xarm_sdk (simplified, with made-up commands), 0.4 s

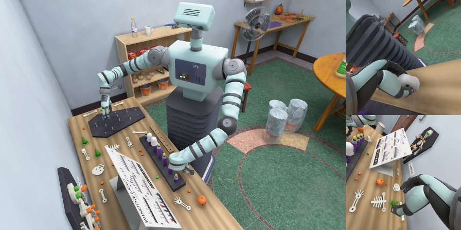R 421 -351 249, 0 0 -100, 91 42 0, 45, tips 12 11 104, 20 68 105, 5 68 105. L 410 136 29, 0 0 -100, 99 11 0, 27, tips 13 -20 104, 20 -60 105, 5 -59 105. Base. Camera 994 382 957, -67 -37 -65, -47 88 -2
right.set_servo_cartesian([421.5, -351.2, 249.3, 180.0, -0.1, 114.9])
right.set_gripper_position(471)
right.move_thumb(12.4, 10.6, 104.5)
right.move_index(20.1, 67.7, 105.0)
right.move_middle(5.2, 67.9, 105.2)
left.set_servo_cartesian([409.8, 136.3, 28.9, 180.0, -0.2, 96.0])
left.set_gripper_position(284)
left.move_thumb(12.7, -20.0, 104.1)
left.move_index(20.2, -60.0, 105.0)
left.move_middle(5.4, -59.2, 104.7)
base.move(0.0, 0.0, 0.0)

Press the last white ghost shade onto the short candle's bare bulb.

right.set_servo_cartesian([421.3, -351.0, 249.4, 180.0, -0.1, 114.8])
right.set_gripper_position(473)
right.move_thumb(12.6, 9.9, 104.4)
right.move_index(20.1, 67.8, 105.0)
right.move_middle(5.1, 68.0, 105.1)
left.set_servo_cartesian([410.2, 136.5, 51.7, 179.9, 0.1, 103.5])
left.set_gripper_position(130)
left.move_thumb(13.6, -28.7, 102.3)
left.move_index(19.2, -54.0, 104.0)
left.move_middle(5.4, -56.2, 104.0)
base.move(0.0, -0.2, 0.0)
